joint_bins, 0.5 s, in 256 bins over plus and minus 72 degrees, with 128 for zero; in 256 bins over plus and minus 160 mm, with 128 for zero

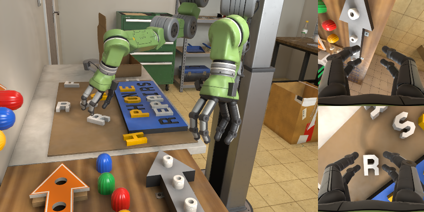R joints -44 35 45 14 124 109 -42, 568 151 882, 29 -22 -93, -64 -77 -2, 56, tips 18 -36 147, 18 36 147, -18 36 147, -18 -36 147. L joints 58 -25 73 83 126 140 82, 306 561 961, 18 31 -93, -95 -20 -25, 50, tips 18 33 147, 18 -33 147, -18 -33 147, -18 33 146. Torso joints 682. Base. Camera 609 1105 1292, -26 -88 -39, -96 26 6

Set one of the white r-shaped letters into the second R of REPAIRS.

128 133 121 127 127 126 128 115 128 128 128 128 128 128 128 128 128 128 128 128 128 128 129 127 128 127 129 102 128 128 128 128 128 128 128 128 128 128 128 128 128 128 128 128
